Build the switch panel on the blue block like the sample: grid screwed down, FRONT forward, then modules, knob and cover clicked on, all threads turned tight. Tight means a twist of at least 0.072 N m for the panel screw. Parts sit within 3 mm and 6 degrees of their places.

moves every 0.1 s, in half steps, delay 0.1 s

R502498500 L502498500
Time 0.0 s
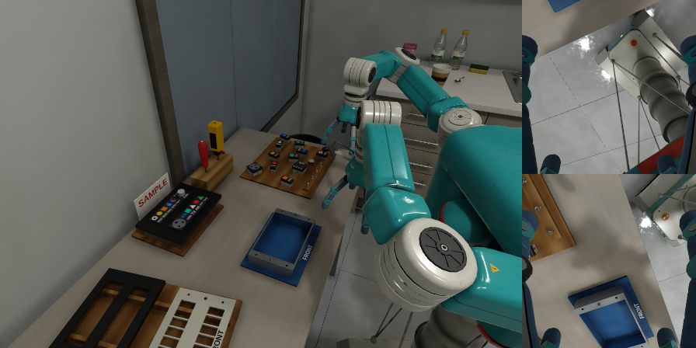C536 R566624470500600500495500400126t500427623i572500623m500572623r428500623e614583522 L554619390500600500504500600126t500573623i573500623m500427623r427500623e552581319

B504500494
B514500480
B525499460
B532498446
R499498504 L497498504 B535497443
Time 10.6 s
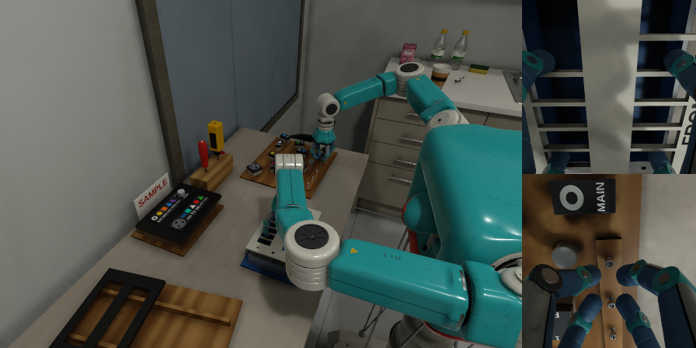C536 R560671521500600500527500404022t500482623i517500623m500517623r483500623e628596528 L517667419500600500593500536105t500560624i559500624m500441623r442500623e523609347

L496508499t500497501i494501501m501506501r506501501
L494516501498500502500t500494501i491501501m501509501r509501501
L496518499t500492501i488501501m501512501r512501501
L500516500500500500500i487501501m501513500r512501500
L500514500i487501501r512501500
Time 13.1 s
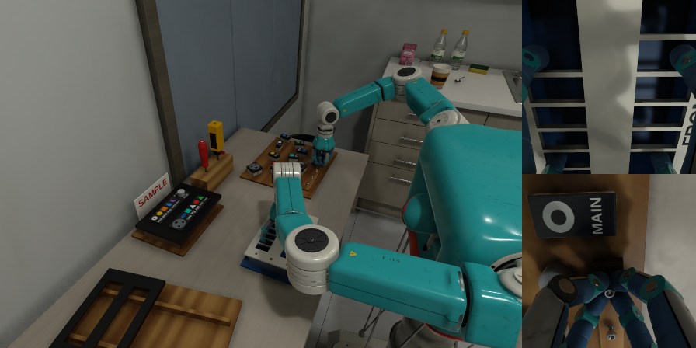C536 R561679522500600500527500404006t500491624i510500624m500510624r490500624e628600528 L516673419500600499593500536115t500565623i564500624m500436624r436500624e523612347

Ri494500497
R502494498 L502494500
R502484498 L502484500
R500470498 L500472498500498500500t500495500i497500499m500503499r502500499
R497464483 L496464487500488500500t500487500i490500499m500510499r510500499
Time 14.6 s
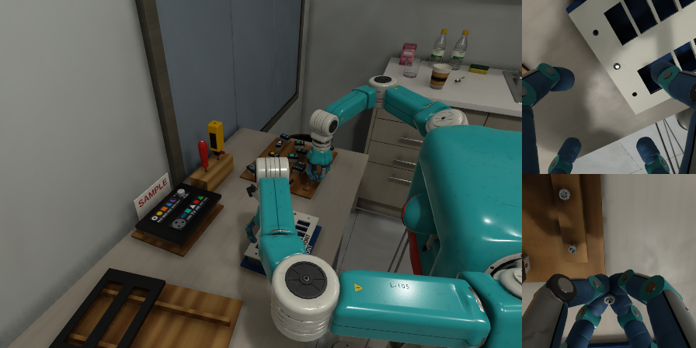C536 R548667475500600500528500404001t500493622i507500622m500507622r493500622e601607523 L504650389500600500504500600079t500548623i543500623m500456623r456500623e516600318

R475486396 L476460435498426500500t500496500i494500499m500506499r506500499
R475486398 L476460435498426500500t500498500i501500500m500499500r499500500
R475484398 L476460435500426500500
R474484400502500500500 L476460435500426500500
R477486407 L476460435500426500500
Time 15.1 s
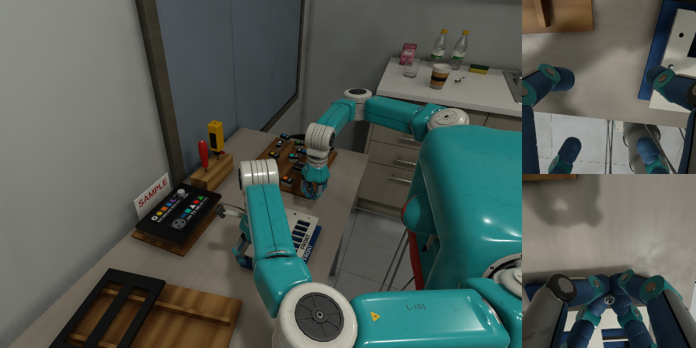C536 R540664448500600500527500404001t500493622i507500622m500507622r493500622e577613508 L497640372500600500439500579076t500545623i544500623m500456623r456500623e517595302

R483492430 L476460435498426500500
R491498456 L476460435498424500500
R497504481 L478460436500426500500
R499506494 L476460435500426500500
R500508498 L478462437498430500500
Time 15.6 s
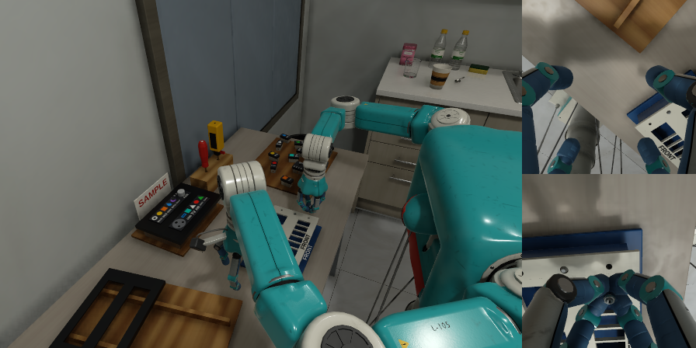C536 R537664437500600500527500404001t500493622i507500622m500507622r493500622e569614500 L491630354500600500402500522076t500545623i544500623m500455623r456500623e521589290

R502506500 L481464444498436500500
R502504500 L485472457500450500500
L491482472500466500500
L496492487500484500500
hold
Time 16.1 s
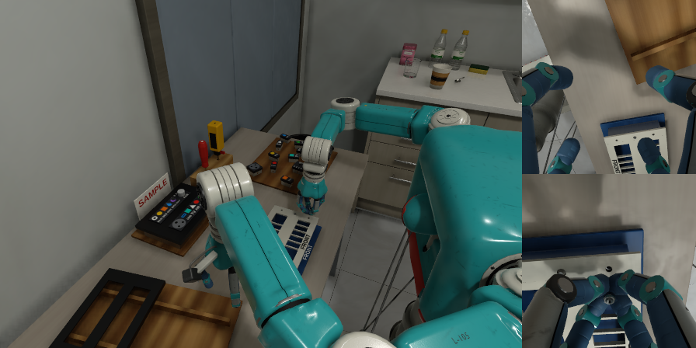C536 R537665437500600500527500404001t500493622i507500622m500507622r493500622e569615500 L487625344500600500402500482076t500545623i544500623m500455623r456500623e524586284

R502496500
hold
R502498500
R502504502
R503508505
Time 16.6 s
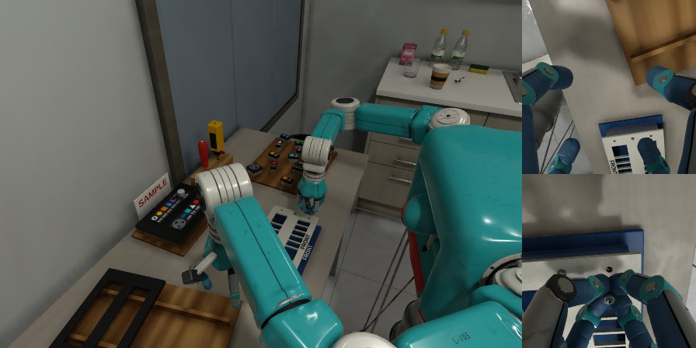C536 R537666437500600500527500404001t500493622i507500622m500507622r493500622e570615500 L487625344500600500402500482076t500545623i544500623m500455623r456500623e524586284

R503510505
R504512503
R504512501
R502510500
R502508500
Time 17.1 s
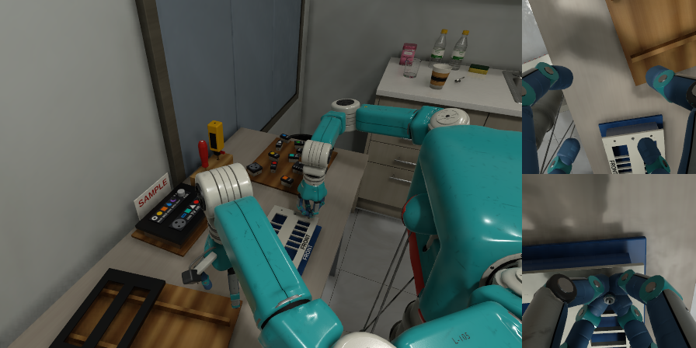C536 R538669438500600500527500404001t500493622i507500622m500507622r493500622e571617501 L487625344500600500402500482076t500545623i544500623m500455623r456500623e524586284

R502508500
hold
hold
hold
Rt500501499i498500499m500498499r502500499
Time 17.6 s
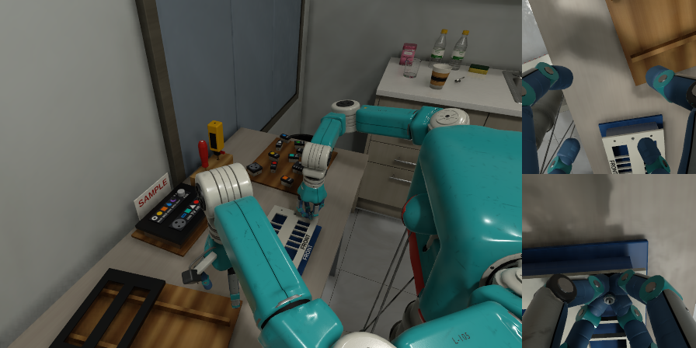C536 R538671438500600500527500404001t500493622i507500622m500508622r493500622e571618501 L487625344500600500402500482076t500545623i544500623m500455623r456500623e524586284

Rt500501500i499500500m500499500r501500500
Rt500498500i502500500m500502500r498500500
Rt500497500i503500500m500503500r497500500
Rt500496500i504500500m500504500r496500500
Rt500495500i505500500m500505500r495500500
Ri505500500r495500500
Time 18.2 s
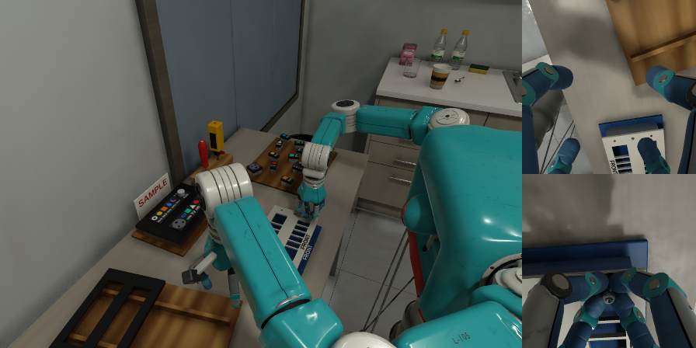C536 R538671438500600500527500404010t500488622i511500622m500511622r489500622e571618501 L487625344500600500402500482076t500545623i544500623m500455623r456500623e524586284

Rt500497501i504500501m500503501r496500501
Rt500498501m500502501
hold
Rm500501500
hold
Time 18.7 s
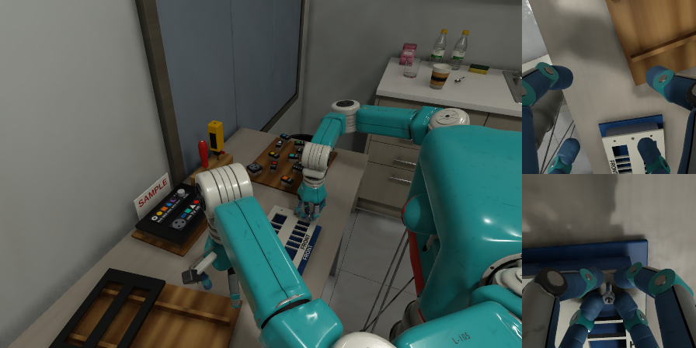C536 R538671438500600500527500404016t500485623i515500623m500514623r485500623e571618501 L487625344500600500402500482076t500545623i544500623m500455623r456500623e524586284

hold
hold
R501494496
R501490494t500505500i496500500m500496500r504500500
Ri495500500m500495500r505500500
R500494498t500505500i495500500m500495500r506500500
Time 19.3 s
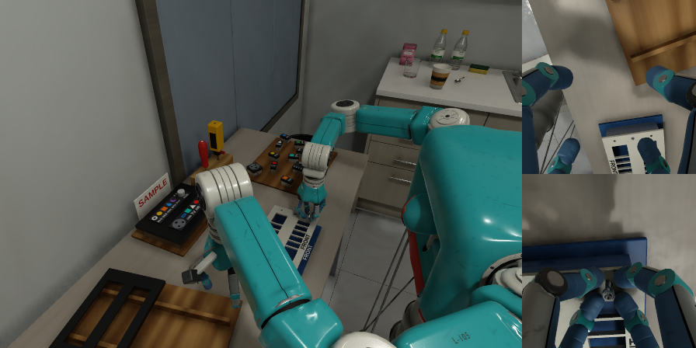C536 R538670437500600500527500404015t500486623i514500623m500514623r486500623e570617501 L487625344500600500402500482076t500545623i544500623m500455623r456500623e524586284

Rt500505500i494500500m500495500r506500500
Rt500505500i494500500m500495500r506500500
Rt500506500i494500500m500494500r506500500
Rt500504499i494500499r506500499
Rt500504497i493500496m500493496r507500496
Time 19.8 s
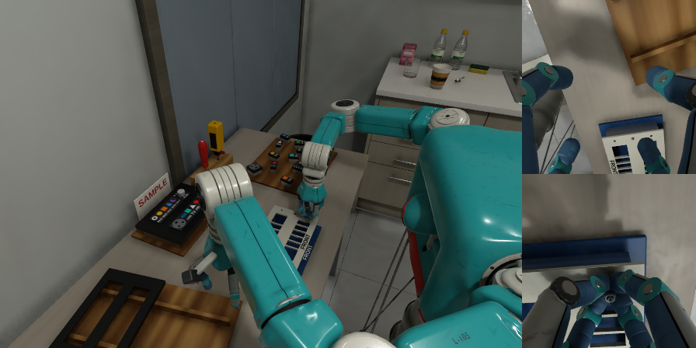C536 R537670437500600500527500404002t500493624i508500624m500509624r492500625e570617500 L487625344500600500402500482076t500545623i544500623m500455623r456500623e524586284

R502498500t500504496i492500494m500492494r508500494
Ri493500495r507500495
Rt500504498m500494496
R500500498
hold
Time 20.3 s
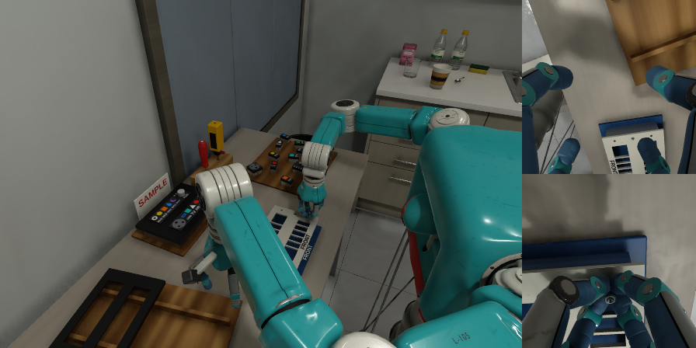C536 R537670437500600500527500404000t500494623i507500623m500508623r493500623e570617500 L487625344500600500402500482076t500545623i544500623m500455623r456500623e524586284

R502500498
R504498501
R504498503
hold
R500500500
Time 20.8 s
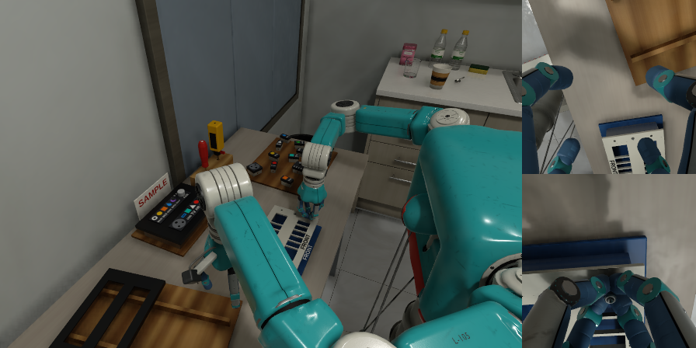C536 R538670437500600500527500404000t500494623i507500623m500508623r493500623e570618501 L487625344500600500402500482076t500545623i544500623m500455623r456500623e524586284

hold
hold
R502498498t500502499i495500498m500495498r505500498
Rt500501499i498500499m500498499r502500499
Rt500499500i501500500m500501500r499500500
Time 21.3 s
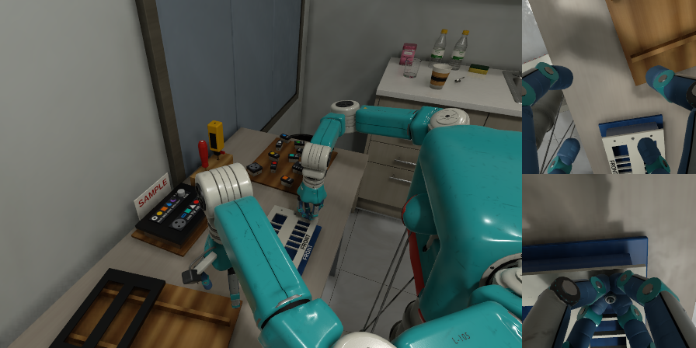C536 R537671437500600500527500404001t500494623i507500624m500508623r493500624e570618501 L487625344500600500402500482076t500545623i544500623m500455623r456500623e524586284

Rt500498500i502500500m500502500r498500500
Rt500497500i503500500m500503500r497500500
Rt500496500i504500500m500504500r496500500
Rt500493500i507500500m500506500r493500500
Rm500504500
